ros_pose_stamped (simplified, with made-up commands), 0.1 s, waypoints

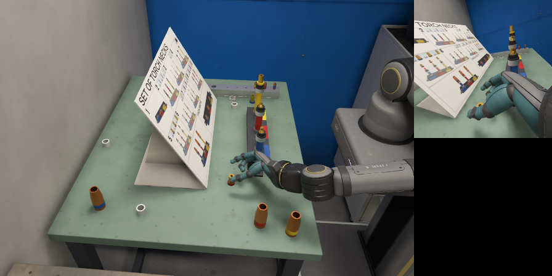R 487 178 52, 86 -1 -50, -1 -100 0, 34, tips 12 9 106, 14 71 107, 4 40 81. Base. Camera 515 742 627, 6 -76 -64, -100 -7 0
pose: {position: {x: 0.4872, y: 0.1781, z: 0.0515}, orientation: {x: 0.867, y: -0.005, z: 0.498, w: 0.004}}
gripper: {position: 0.0338}
thumb: {thumb_x: 0.0125, thumb_y: 0.0092, thumb_z: 0.1061}
index: {index_x: 0.0141, index_y: 0.0714, index_z: 0.1071}
middle: {middle_x: 0.0044, middle_y: 0.0397, middle_z: 0.0812}
base: {forward: 0.0000, left: 0.0000, turn_left: 0.000}

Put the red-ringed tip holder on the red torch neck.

pose: {position: {x: 0.4872, y: 0.1780, z: 0.0517}, orientation: {x: 0.867, y: -0.005, z: 0.498, w: 0.004}}
gripper: {position: 0.0806}
thumb: {thumb_x: 0.0125, thumb_y: -0.0109, thumb_z: 0.1029}
index: {index_x: 0.0192, index_y: 0.0887, index_z: 0.1041}
middle: {middle_x: 0.0052, middle_y: 0.0885, middle_z: 0.1048}
base: {forward: 0.0001, left: -0.0010, turn_left: 0.000}
